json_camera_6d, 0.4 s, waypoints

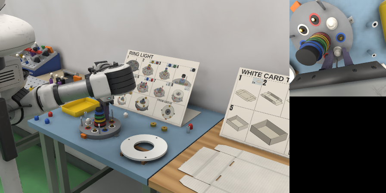R -181 88 1429, 2 92 39, -52 -32 79, 29. Base. Camera 668, -2 -92 -38
{"arm": {"position": [-0.181, 0.088, 1.429], "rotation": [-0.857, 0.212, -0.470, -0.516, -0.325, 0.793], "gripper": 0.029}, "base": [0.000, 0.000, 0.000]}

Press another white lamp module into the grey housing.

{"arm": {"position": [-0.182, 0.079, 1.424], "rotation": [-0.860, 0.206, -0.466, -0.510, -0.326, 0.796], "gripper": 0.030}, "base": [0.000, 0.000, 0.000]}
